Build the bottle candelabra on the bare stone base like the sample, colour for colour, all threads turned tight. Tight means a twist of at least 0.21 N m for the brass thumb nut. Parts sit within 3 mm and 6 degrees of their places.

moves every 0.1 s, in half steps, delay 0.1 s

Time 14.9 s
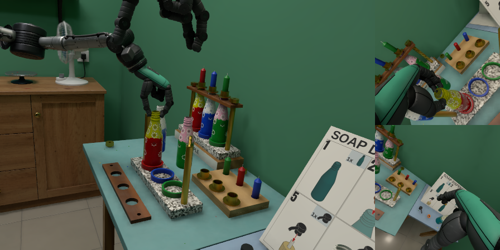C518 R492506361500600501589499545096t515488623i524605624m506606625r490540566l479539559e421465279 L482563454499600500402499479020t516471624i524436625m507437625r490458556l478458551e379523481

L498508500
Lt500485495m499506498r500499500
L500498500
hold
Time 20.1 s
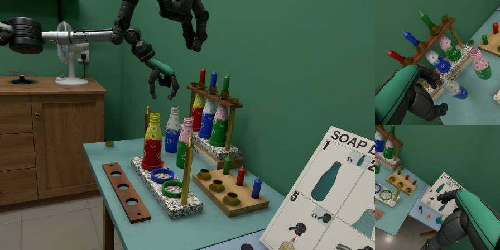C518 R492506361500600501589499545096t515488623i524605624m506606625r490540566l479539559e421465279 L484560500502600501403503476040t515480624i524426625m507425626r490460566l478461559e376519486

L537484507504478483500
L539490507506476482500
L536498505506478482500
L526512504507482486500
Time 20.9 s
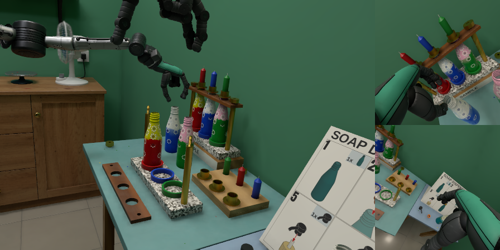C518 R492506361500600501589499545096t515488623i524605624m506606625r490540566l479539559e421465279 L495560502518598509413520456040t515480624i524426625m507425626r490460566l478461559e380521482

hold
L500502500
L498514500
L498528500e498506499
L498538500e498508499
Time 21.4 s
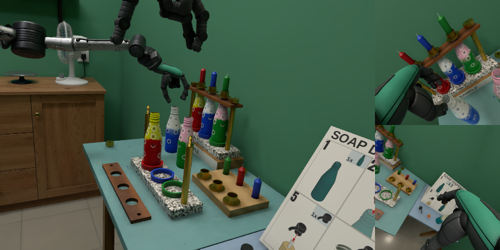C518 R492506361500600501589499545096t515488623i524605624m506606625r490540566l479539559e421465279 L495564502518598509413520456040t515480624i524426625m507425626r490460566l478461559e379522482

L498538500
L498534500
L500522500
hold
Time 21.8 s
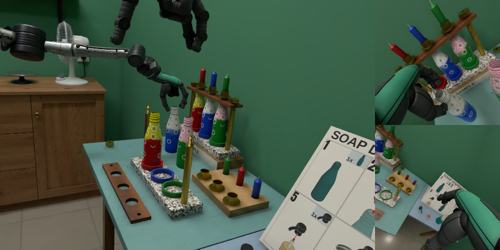C518 R492506361500600501589499545096t515488623i524605624m506606625r490540566l479539559e421465279 L494570502518598509413520456040t515480624i524426625m507425626r490460566l478461559e379524481

L500502500
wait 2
Lt500495500i500506500m500506500
Lt500489500i500511500m500512500
Lt500489500i500512500m500513500
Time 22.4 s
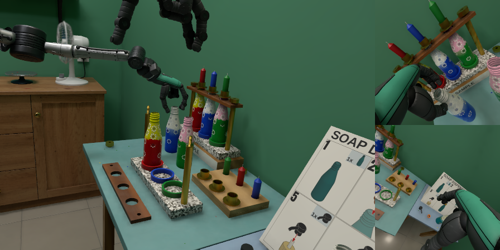C518 R492506361500600501589499545096t515488623i524605624m506606625r490540566l479539559e421465279 L495571502518598509413520456035t515478624i524429625m507428626r490460566l478461559e379524481

Lt500489500m500506499
Lt500502500i500503500m500501499
Lt500495498i499503499m499504498r500500499
Lt501489496i499506498m499508497r500500497l501499498
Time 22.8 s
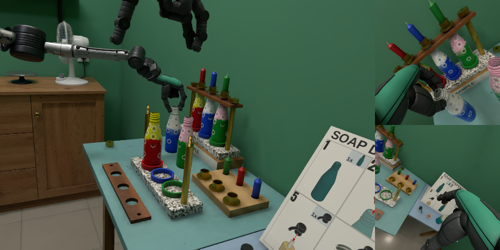C518 R492506361500600501589499545096t515488623i524605624m506606625r490540566l479539559e421465279 L495571502518598509413520456023t515473625i524436626m507435626r490460566l478461559e379524481

Lt502483495i498507497m499509497
L500492500r500500497l501500497
L500478500i499507498r500500497l501500498
L500454500m500508497l500500498
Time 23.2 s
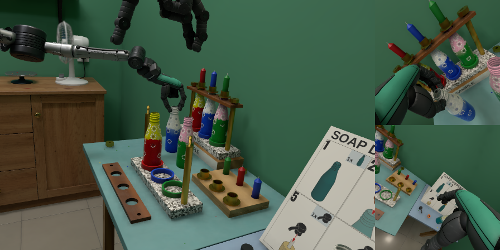C518 R492507361500600501589499545096t515488623i524605624m506606625r490540566l479539559e421465279 L495570502518598509412520456020t515472624i523437625m506437625r490460563l479461557e379524481

L498434499500504500500t501484496r500500497l500500498
L497412497500506500500
L498394499502508500500t500484496r500499497l500499498
L500386498500510500500
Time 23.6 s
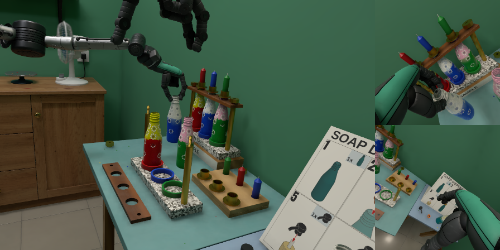C518 R492506361500600501589499545096t515488623i524605624m506606625r490540566l479539559e421465279 L494558502518598508412520458020t516472624i524437625m506437625r490460560l479461555e379520483

L500388498500512500500r500499498l500499498e506448507
L498394492500512500500
L498404482500510500500r500499498l500499498
L497418462500510500500
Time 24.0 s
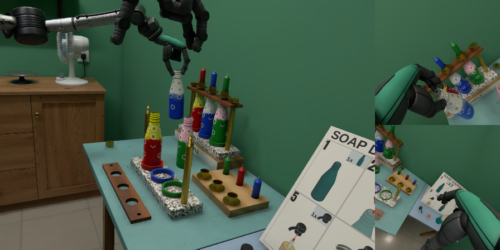C518 R492507361500600501589499545096t515488623i524605624m506606625r490540566l479539559e421465279 L494533501519598507408520466020t515472624i524437625m506437625r490459558l478459552e380508484

L496432441500510500500
L495444423500512500500r499499499
L495458406500512500500
L494470394500512500500
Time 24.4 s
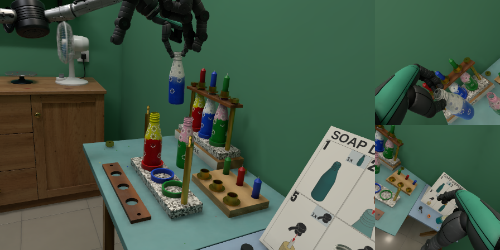C518 R492506361500600501589499545096t515488623i524605624m506606625r490540566l479539559e421465279 L494521490520598506406521472020t515472624i524437625m506437625r490458556l478458551e381505484

L495480390500514500500e510494491
L495484388500514500500e512492489
L493486388500514500500e517494485
L494490390498514500500e522500480
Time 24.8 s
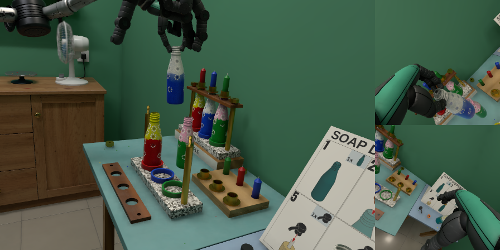C518 R492506361500600501589499545096t515488623i524605624m506606625r490540566l479539559e421465279 L492516465520598505404521482020t515472624i524437625m506437625r490457556l478458551e384504482

L495502396499512502500e521504478
L495514406500512500500e518506481
L497532420500512500500e513514486
L497550439500510500500e504524493
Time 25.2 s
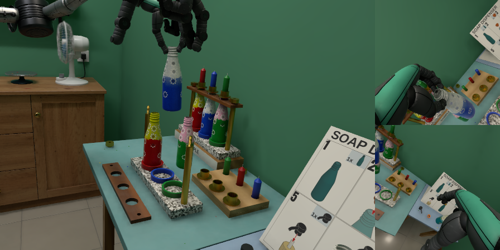C518 R492506361500600501589499545096t515488623i524605624m506606625r490540566l479539559e421465279 L491517444520598503403521491020t515472624i524437625m506437625r490457556l478458551e387506478

L497570462500510500500t499484496
L499586480500510500500
L499602494498510500500
L500606500500510500500
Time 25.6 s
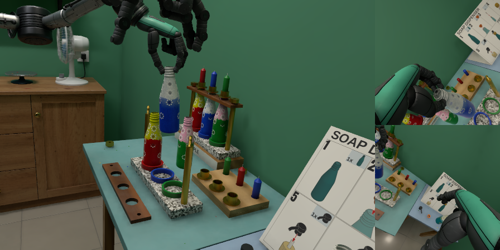C518 R492506361500600501589499545096t515488623i524605624m506606625r490540566l479539559e421465279 L491533436520598501402520498020t514472625i524438625m506437625r490457556l478458551e386515478

L500604502500510500500e481544507
L500590502500510500500e484534504
L499570502
L500540500500504500500
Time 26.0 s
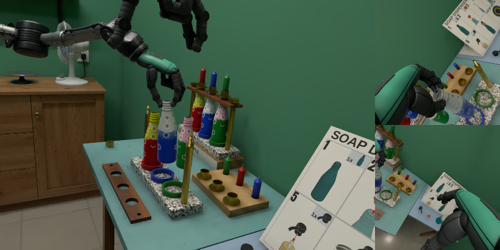C518 R492507361500600501589499545096t515488623i524605624m506606625r490540566l479539559e421465279 L491552437520598500402520504020t514472625i524438625m506437625r490457556l478458551e383521479

L500518500
hold
L498498499
hold
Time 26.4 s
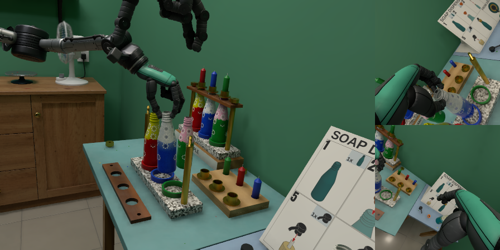C518 R492506361500600501589499545096t515488623i524605624m506606625r490540566l479539559e421465279 L491557437520598499402520505020t514472625i524438625m506437625r490457556l478458551e382524478

Lt501484495i498507498m500507498
L500498500
L502500500501500504500
L502502500500500508500
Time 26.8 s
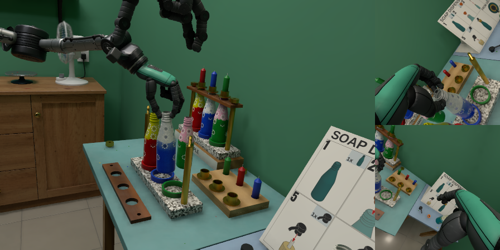C518 R492506361500600501589499545096t515488623i524605624m506606625r490540566l479539559e421465279 L491557437520598499402520505020t514472624i524437625m506436626r490457556l478458551e382524478

L501504498500500508500
L502506500501500506500
L502506500
L500508500
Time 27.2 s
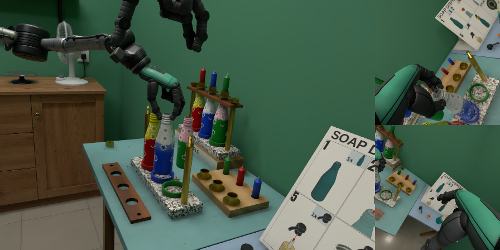C518 R492507361500600501589499545096t515488623i524605624m506606625r490540566l479539559e421465279 L491559436515599500401515506020t514471624i523437625m506436626r490457556l478458551e384523476

L498510500
L498510500
L500510500
L500510500
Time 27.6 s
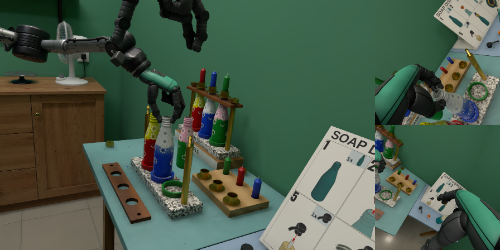C518 R492506361500600501589499545096t515488623i524605624m506606625r490540566l479539559e421465279 L491561437515599500401515506020t514471624i523437625m506436626r490457556l478458551e384524476

L500510500
L500510500
L500510500
L498506500
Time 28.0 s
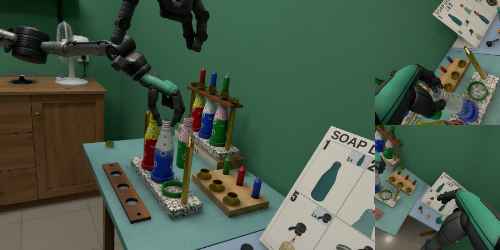C518 R492506361500600501589499545096t515488623i524605624m506606625r490540566l479539559e421465279 L492564437515599500401515506020t514471624i523437625m506436626r490457556l478458551e384525476

L500498500
L500498500
hold
hold
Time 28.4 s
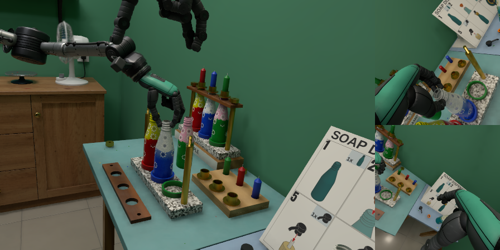C518 R492506361500600501589499545096t515488623i524605624m506606625r490540566l479539559e421465279 L492564436515599500401515506020t514471624i523437625m506436626r490457556l478458551e384525476

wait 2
Lt502485496m500508497
Lt501493498i499504499m500504498
L500498500t500501500i500499500m500499500
L498496500
